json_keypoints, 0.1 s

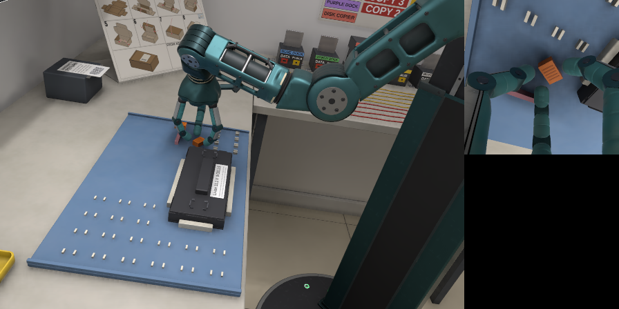R 306 -415 851, 0 0 -100, 72 69 0, 31, tips 0 -18 153, 30 18 152, -16 9 152. Base. Camera 769 194 1296, -59 -60 -54, -77 62 14
{"arm": {"points": [305.6, -415.8, 970.7, 287.4, -433.0, 850.6, 324.0, -397.8, 850.8], "thumb": [0.0, -17.9, 152.6], "index": [30.4, 17.5, 152.3], "middle": [-15.6, 9.0, 152.5]}, "base": [0.0, 0.0, 0.000]}

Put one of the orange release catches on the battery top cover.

{"arm": {"points": [305.1, -414.7, 965.6, 287.0, -432.7, 845.7, 322.9, -397.7, 845.6], "thumb": [0.0, -17.8, 152.7], "index": [30.7, 17.0, 152.4], "middle": [-15.5, 8.8, 152.5]}, "base": [0.1, 0.0, 0.000]}
